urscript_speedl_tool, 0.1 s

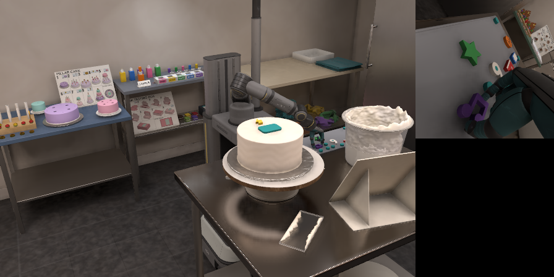R 509 877 1771, 9 98 -17, 88 0 48, 22, tips 13 15 104, 12 63 105, 5 37 58. Base. Camera 895, -2 42 91, 100 4 0

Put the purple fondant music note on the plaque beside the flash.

speedl(in_tool([-0.007, -0.001, -0.017, 0.00, 0.00, 0.00]), a=5)
rq_move(233)
set_thumb([0.000, 0.000, 0.000])
set_index([0.000, 0.000, 0.000])
set_middle([0.000, 0.000, -0.016])
set_base([0.000, 0.000, 0.00])
